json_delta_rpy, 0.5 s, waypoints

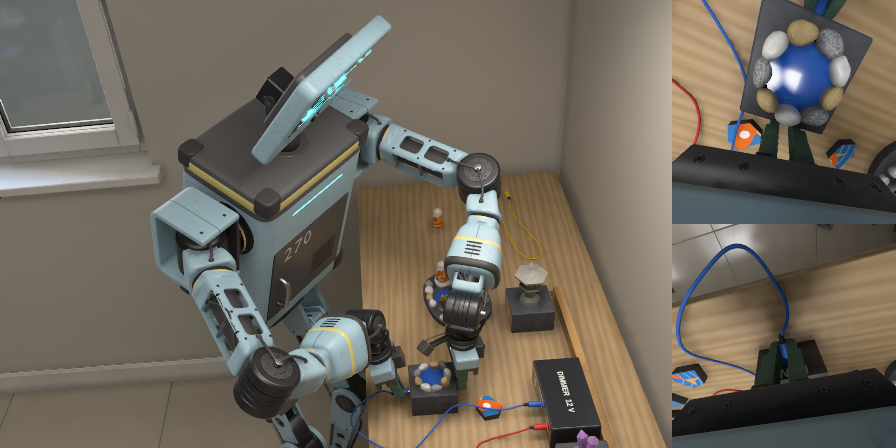R 364 -79 37, 23 17 -96, -60 80 0, 11. L 469 8 45, -2 -2 -100, -68 74 0, 14. Base. Camera 1082 -1034 1398, -53 60 -60, 80 60 -10

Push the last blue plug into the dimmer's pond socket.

{"right": {"position": {"x": 7.1, "y": 5.2, "z": 0.0}, "rotation": {"roll": 0.1, "pitch": 0.0, "yaw": 0.1}, "grip": 0.00}, "left": {"position": {"x": -5.5, "y": -5.2, "z": 0.0}, "rotation": {"roll": -0.6, "pitch": 1.0, "yaw": 0.0}}, "base": {"forward": -0.1, "left": -0.1, "turn_left": 0.0}}
